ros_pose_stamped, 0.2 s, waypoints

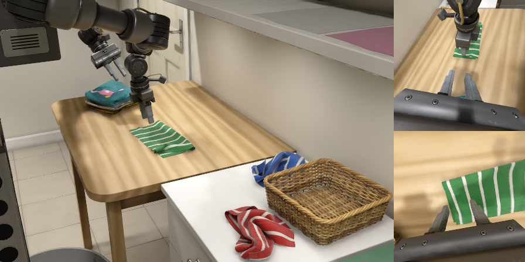R 444 55 49, 14 -2 -99, 8 -100 3, 50. L 394 220 177, 34 -61 -72, -94 -13 -32, 25. Camera -36 -1467 691, 37 83 -40, 91 -42 -2
right_pose: {position: {x: 0.4439, y: 0.0545, z: 0.0494}, orientation: {x: 0.997, y: 0.040, z: 0.070, w: 0.011}}
right_gripper: {position: 0.0501}
left_pose: {position: {x: 0.3941, y: 0.2199, z: 0.1771}, orientation: {x: 0.662, y: -0.650, z: 0.358, w: 0.106}}
left_gripper: {position: 0.0249}

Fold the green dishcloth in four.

right_pose: {position: {x: 0.4440, y: 0.0644, z: 0.0443}, orientation: {x: 0.997, y: 0.040, z: 0.070, w: 0.017}}
left_pose: {position: {x: 0.3942, y: 0.2192, z: 0.1777}, orientation: {x: 0.662, y: -0.650, z: 0.358, w: 0.106}}
